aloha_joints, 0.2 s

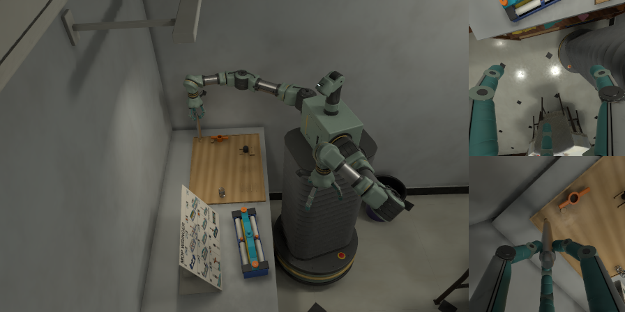R joints 96 51 -96 44 -122 111 41, 567 -550 216, 1 0 -100, -9 100 0, 19, tips 0 -17 146, 16 9 146, -16 9 146. L joints 153 76 -109 130 -109 146 -89, 253 359 404, 0 0 -100, 0 -100 0, 142, tips 0 82 147, 71 -41 147, -71 -41 147. Torso joints 376. Base. Camera 813 1202 1624, -18 -68 -71, -95 31 -6
[2.664, 1.325, -1.896, 2.269, -1.899, 2.550, -1.555, 1.00, 0.000, 0.082, 0.147, 0.071, -0.041, 0.147, -0.071, -0.041, 0.147, 1.678, 0.895, -1.679, 0.764, -2.138, 1.944, 0.718, 0.14, 0.000, -0.017, 0.146, 0.016, 0.009, 0.146, -0.016, 0.009, 0.146, 0.376, 0.000, 0.000, 0.000]

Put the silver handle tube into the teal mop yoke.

[2.665, 1.326, -1.897, 2.269, -1.899, 2.551, -1.556, 1.00, 0.000, 0.082, 0.147, 0.071, -0.041, 0.147, -0.071, -0.041, 0.147, 1.712, 0.940, -1.666, 1.025, -2.163, 1.986, 0.913, 0.03, 0.000, -0.004, 0.140, 0.000, 0.000, 0.137, 0.000, 0.000, 0.137, 0.376, 0.000, 0.000, 0.000]
